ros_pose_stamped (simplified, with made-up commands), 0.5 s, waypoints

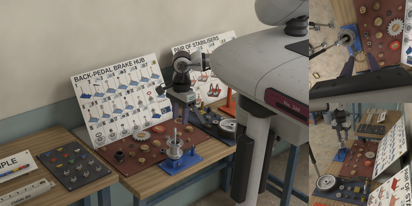R 649 -42 160, 0 0 -100, 100 9 0, 40. Camera -442 791 948, 74 -49 -47, -55 -84 1
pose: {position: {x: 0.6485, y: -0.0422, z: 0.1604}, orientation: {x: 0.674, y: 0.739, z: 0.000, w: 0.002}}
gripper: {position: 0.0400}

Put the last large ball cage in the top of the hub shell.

pose: {position: {x: 0.6058, y: 0.0091, z: 0.1593}, orientation: {x: 0.674, y: 0.739, z: 0.000, w: -0.001}}
gripper: {position: 0.0346}
